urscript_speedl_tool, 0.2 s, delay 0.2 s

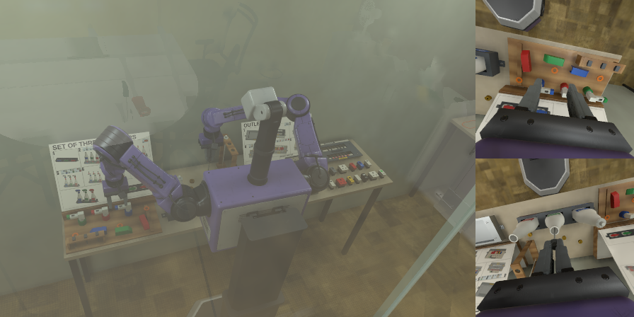R 4 1043 1202, 1 100 0, -93 0 -37, 11. L -356 1188 1027, 0 100 0, -93 0 -37, 50. Base. Camera 1361, 8 65 76, 99 -12 0

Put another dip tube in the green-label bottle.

speedl(in_tool([0.000, 0.000, 0.080, 0.00, 0.00, 0.00]), a=5) # right
rq_move(232) # right
speedl(in_tool([0.000, 0.000, 0.000, 0.00, 0.00, 0.00]), a=5) # left
rq_move(119) # left
set_base([0.000, 0.000, 0.00])
